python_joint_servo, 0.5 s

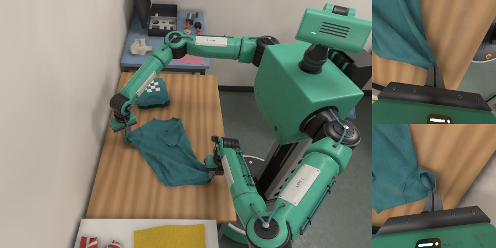R joints 88 25 -109 66 -85 68 -70, 739 -192 39, 6 0 -100, 94 35 5, 3. L joints 88 35 -114 133 61 -74 4, 397 112 46, 16 -2 -99, -97 17 -16, 2. Torso joints 626. Base. Camera 684 582 999, -20 -62 -76, -97 25 5
right.servo_j([1.539, 0.435, -1.905, 1.144, -1.489, 1.195, -1.218])
right.gripper.move(0.003)
left.servo_j([1.542, 0.617, -1.991, 2.324, 1.069, -1.285, 0.068])
left.gripper.move(0.002)
torso.move(0.626)
base.move(0.000, 0.000, 0.000)

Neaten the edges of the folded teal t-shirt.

right.servo_j([1.536, 0.433, -1.906, 1.141, -1.489, 1.195, -1.219])
right.gripper.move(0.001)
left.servo_j([1.599, 0.630, -1.949, 2.255, 1.236, -1.277, -0.006])
left.gripper.move(0.001)
torso.move(0.627)
